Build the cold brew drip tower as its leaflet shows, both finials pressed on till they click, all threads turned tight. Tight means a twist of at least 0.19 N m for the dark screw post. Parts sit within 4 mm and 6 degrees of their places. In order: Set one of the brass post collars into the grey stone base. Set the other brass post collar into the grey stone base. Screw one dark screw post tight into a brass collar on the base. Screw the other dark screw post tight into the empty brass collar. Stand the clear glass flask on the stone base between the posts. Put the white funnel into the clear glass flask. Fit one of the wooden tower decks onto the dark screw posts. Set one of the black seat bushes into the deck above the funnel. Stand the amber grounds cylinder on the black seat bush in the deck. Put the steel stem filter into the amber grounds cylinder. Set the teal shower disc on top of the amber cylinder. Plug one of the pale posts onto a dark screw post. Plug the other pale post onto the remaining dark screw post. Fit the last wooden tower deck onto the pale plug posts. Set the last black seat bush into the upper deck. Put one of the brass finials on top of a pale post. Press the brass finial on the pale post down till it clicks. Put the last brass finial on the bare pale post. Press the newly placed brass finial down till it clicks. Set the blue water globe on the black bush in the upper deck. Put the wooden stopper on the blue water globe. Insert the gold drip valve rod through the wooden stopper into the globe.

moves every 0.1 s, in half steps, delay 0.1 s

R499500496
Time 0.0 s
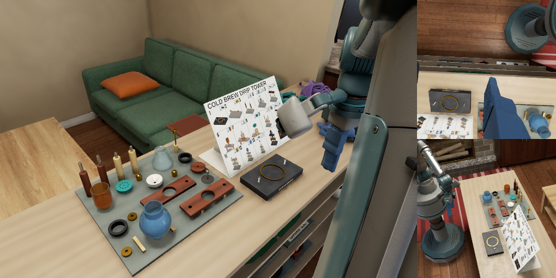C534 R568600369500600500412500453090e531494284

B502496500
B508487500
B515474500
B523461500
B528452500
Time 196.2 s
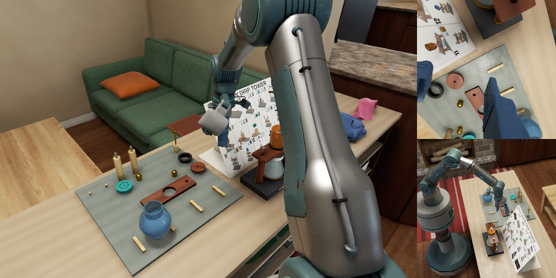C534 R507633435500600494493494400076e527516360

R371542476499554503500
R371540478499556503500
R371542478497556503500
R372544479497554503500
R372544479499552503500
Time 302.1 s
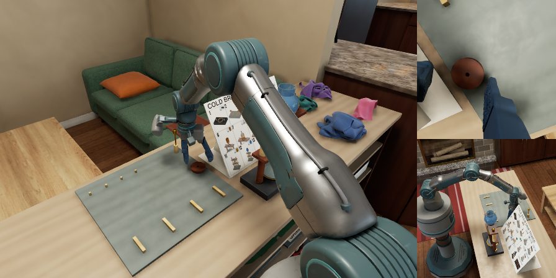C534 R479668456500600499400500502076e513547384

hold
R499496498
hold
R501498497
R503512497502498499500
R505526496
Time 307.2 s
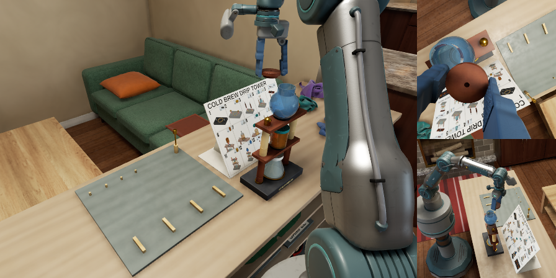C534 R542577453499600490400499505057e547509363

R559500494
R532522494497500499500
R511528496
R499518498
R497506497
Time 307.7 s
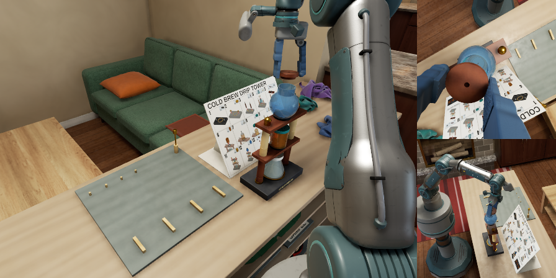C534 R553580452499599487400500506057e553510365

R499498496
hold
hold
R498500492
R498500488
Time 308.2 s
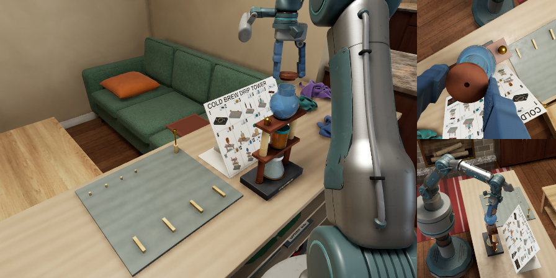C534 R553580452499599487400500506057e552510365

R497500484498502501500
R497500484
R498502486
R498502486
R497500484
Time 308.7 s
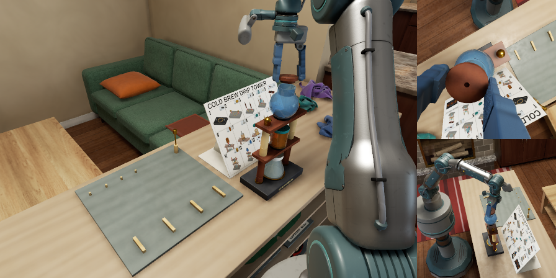C534 R552582449499599486400500507057e552509363

R497502484
R499504490
R500508494
R499506498
R499504498
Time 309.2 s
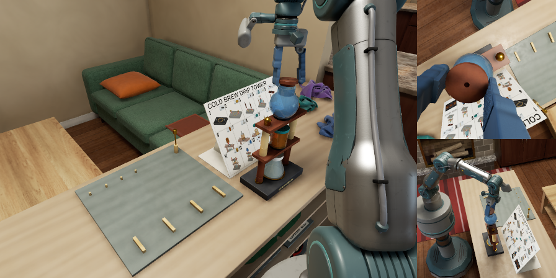C534 R552583447499599486400500507057e552508361

R499502498
R499502498
R500502500
R498502501
R499502498502500499500
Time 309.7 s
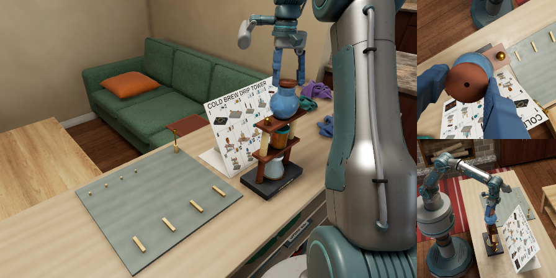C534 R552585448499599486400500507057e552508362

R499500496508500500500
R498500494512500498500
R498500494515500500500
R499502496515500500500
R501500496515500500500
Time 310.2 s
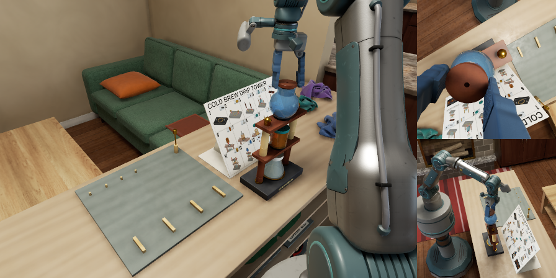C534 R552586448499600494400500507057e552505358

R501500496
R501500496504500499500
hold
hold
hold
R499498496500500500511
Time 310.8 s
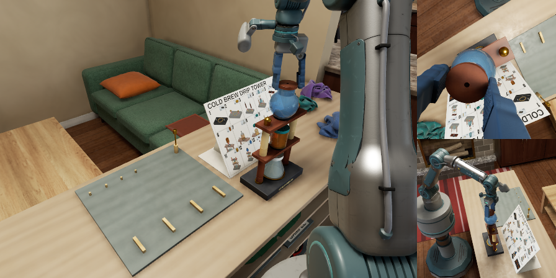C534 R552586448500600499400500506057e552503354

hold
hold
R499498496
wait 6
R498498494
hold
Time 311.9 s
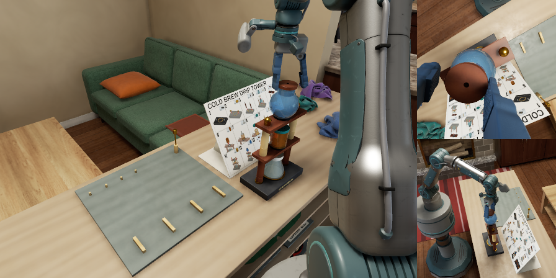C534 R552587448500600499400500506068e552503354

hold
hold
R497492499
R496486499
R496470499
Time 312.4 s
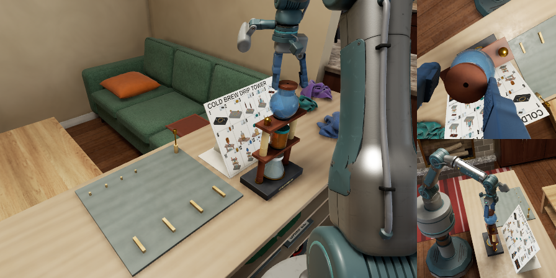C534 R552586448500600499400500507068e552503354

R496454499
R483442507504494501500
R464446518506488500466
R433474534511476501500
R408510548517468501500
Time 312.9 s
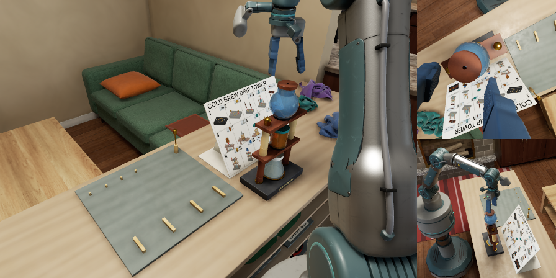C534 R547575451500600502400500501066e551502354

R391534553521460502500
R386538551523456505500
R384540545523454507500
R385540542521458508500
R383540541517466507500
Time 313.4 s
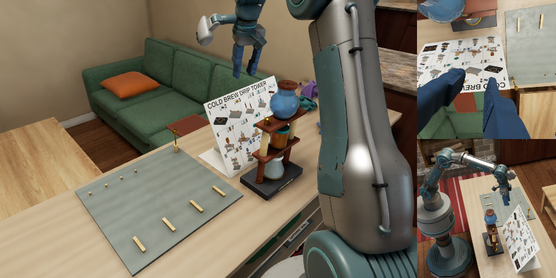C534 R519584464493598518406500465034e542506359

R382540539513476507500
R382542537508488506500
R383542535
R385548534
R387554533
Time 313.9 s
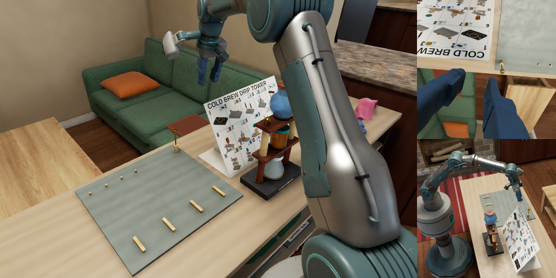C534 R490595475487596524412500452034e530517368

R396566530
R406576527
R419592523
R433602519
R452610515
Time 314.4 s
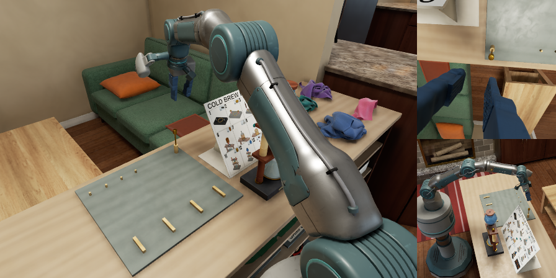C534 R467612483487596524412500452034e515538381

R468608510
R483598505
R492580500
R499558498
R501540497
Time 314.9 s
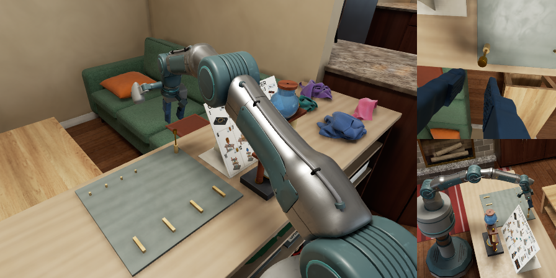C534 R459640486487596524412500452034e509554386

R501518497
hold
hold
hold
R501498497
R504504499
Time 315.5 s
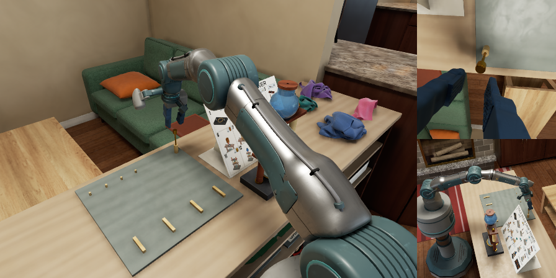C534 R459644485486596524412500452034e509556387

R506514500
R508524500499498498500
R506530498
R501528497
R501522497
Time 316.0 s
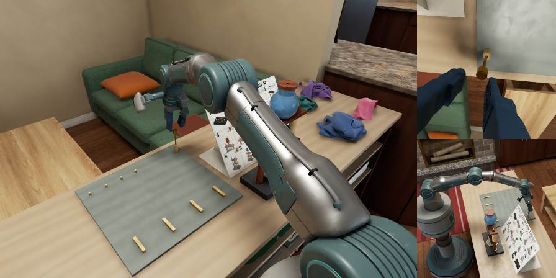C534 R460649486487596524413500451034e509559388

R501514497500500500478
R506506498
R506498500
hold
hold
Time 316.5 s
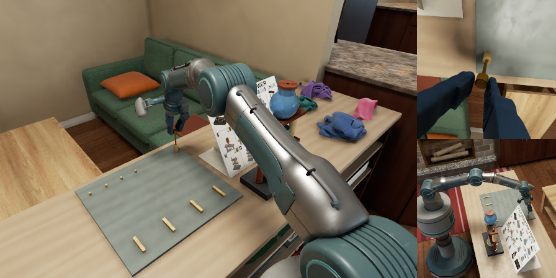C534 R460653486487596523413500451016e509561389

hold
R503474497502500499493
R503448497502500499504
R506414494
R513400488
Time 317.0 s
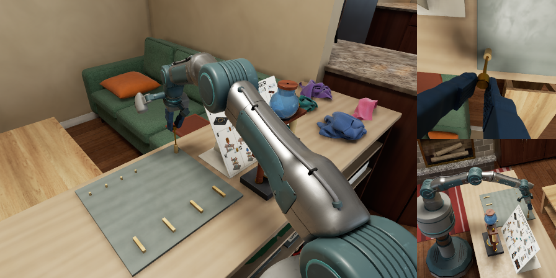C534 R460646486487596524413500451016e509559388

R534392468
R553400448500500500500
R569408434
R576414430500502500500
R576418430
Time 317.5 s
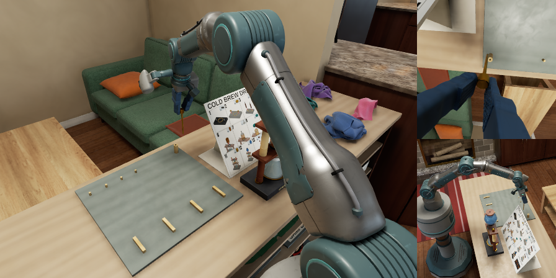C534 R472622476486596525413500451016e517533378

R576418428
R579418431497502499500
R581416437
R586416446498502501500
R587416452498502501500
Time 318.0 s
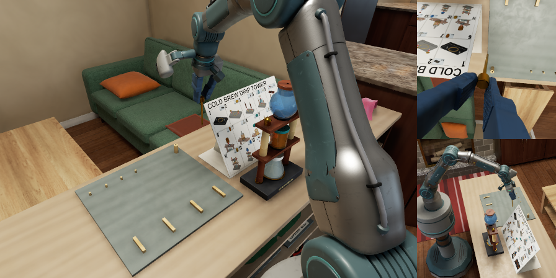C534 R489603460487596526412500453016e530509359

R592414459
R592414467499502498500
R595414476
R598414484500502500500
R600414492
